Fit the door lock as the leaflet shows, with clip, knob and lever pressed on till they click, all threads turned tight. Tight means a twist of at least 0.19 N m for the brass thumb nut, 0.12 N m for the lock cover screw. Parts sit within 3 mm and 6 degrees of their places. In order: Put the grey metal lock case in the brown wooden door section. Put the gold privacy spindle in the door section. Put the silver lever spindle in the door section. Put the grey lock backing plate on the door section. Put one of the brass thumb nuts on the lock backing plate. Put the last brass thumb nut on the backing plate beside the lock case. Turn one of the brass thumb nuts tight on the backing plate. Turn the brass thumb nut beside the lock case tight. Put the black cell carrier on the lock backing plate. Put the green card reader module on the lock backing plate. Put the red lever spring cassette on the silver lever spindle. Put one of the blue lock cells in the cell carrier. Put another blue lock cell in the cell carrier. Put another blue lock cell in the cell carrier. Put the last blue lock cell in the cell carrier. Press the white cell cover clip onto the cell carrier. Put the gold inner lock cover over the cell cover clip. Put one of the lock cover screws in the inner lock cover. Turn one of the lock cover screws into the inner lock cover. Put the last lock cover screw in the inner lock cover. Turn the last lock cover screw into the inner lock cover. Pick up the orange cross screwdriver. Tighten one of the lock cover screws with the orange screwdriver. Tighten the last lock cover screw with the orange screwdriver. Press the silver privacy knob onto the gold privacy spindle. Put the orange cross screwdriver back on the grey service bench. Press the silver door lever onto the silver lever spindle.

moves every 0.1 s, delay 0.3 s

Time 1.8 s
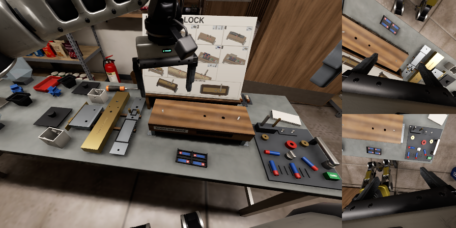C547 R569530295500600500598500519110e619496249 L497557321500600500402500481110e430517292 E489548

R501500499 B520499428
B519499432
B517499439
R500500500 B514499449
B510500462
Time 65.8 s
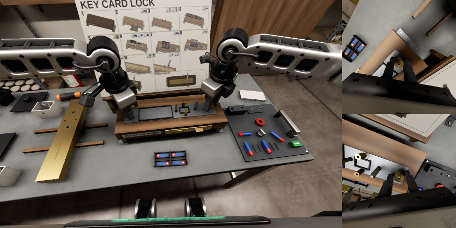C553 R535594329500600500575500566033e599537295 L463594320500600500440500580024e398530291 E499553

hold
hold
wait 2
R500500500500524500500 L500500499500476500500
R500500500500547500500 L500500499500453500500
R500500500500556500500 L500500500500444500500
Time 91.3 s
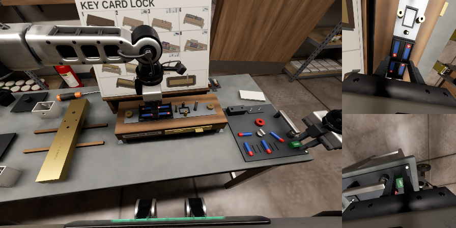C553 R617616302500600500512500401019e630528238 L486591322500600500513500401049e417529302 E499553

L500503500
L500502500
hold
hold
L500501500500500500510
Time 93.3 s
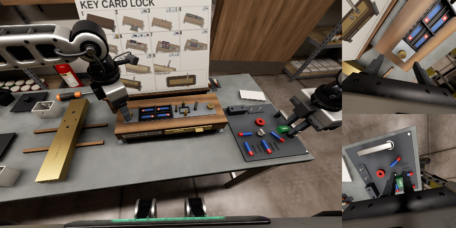C553 R594596308500600500511500401019e629530243 L457587319501600501562500422080e394526288 E499553

R448485513 L450513493500473500500
R448485513500499500500 L450513493500473501500
R449485513 L450513493500473501500
R449486512 L450513494500473500500
R448486512 L452514494500474500500
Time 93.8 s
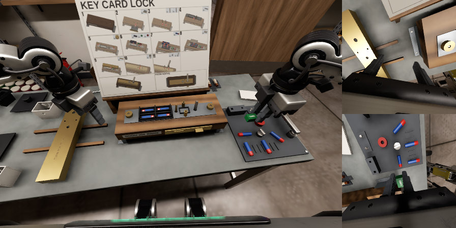C553 R566588314500600500512500401019e623538265 L430594315500600500593500462080e379529269 E499553

R448486512 L456516494500476500500
R448487513e459492538 L467518496500482501500
R447490513e459484534 L483518498500491501500
R450499512 L495513499
R456512511 L500506500
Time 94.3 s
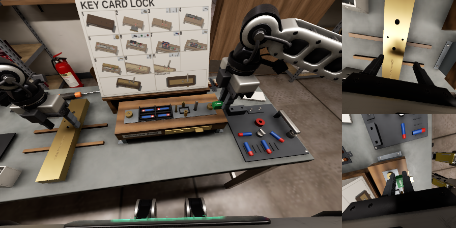C553 R538581321500600500512500401019e605541289 L405602312501600500600499509080e372531251 E499553

R469520508
R484521504
R496516501
R500507500
hold
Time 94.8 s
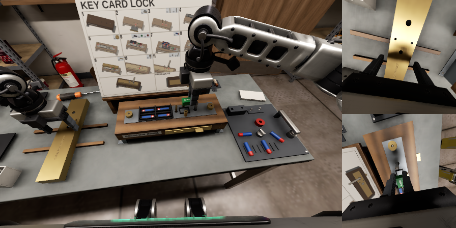C553 R516585326500600500512500401019e584539303 L403606311500600500599500513080e372532250 E499553

hold
R501504499500501500500
R501508499500502500500
R501510499
R500509500
R500507500
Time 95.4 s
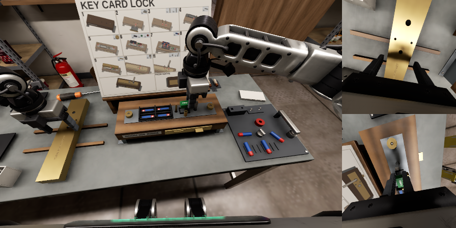C553 R516588326500600500512500401019e584541303 L403606311500600500599500513080e371532250 E499553

R500506500
R500505500
R500504500
hold
hold
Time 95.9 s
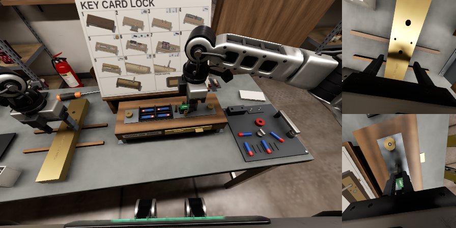C553 R516593326500600500511500401019e584543302 L403606311500600500599500513080e371532250 E499553

R500501500500500500510
R500501500500500500507
hold
hold
R500498500
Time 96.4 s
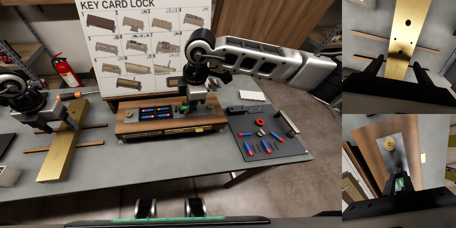C553 R516594326500600500511500401029e584544302 L403606311500600500599500513080e371532250 E499553

R500492500
R501484500
R504472500
R510465500
R526476500
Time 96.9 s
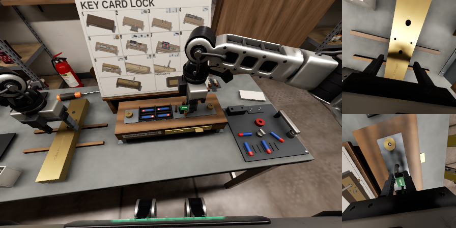C553 R516592326500600500511500401026e584543302 L403606311500600500599500513080e371532250 E499553

R543495500
R550510500
R549517500500499500520
R548519500
R548520501
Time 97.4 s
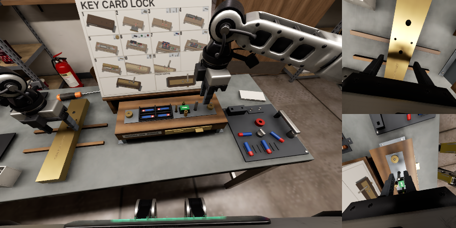C553 R530582326500600500511500401026e593538299 L403606311500600500599500513080e371532250 E499553

R548520500
R548520500
R548520501
R548521501
R548520500500499500500
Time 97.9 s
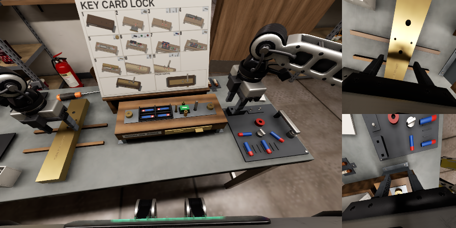C553 R555592326500600500512500401046e611540283 L403606311500600500599500513080e371532250 E499553

R548520500
R546520500
R541520500
R527518500
R512516500
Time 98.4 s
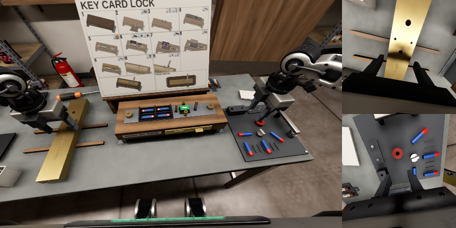C553 R581603326499600500512500401046e621540268 L403606311500600500599500513080e371532250 E499553

R503510500500500499500
hold
hold
hold
hold
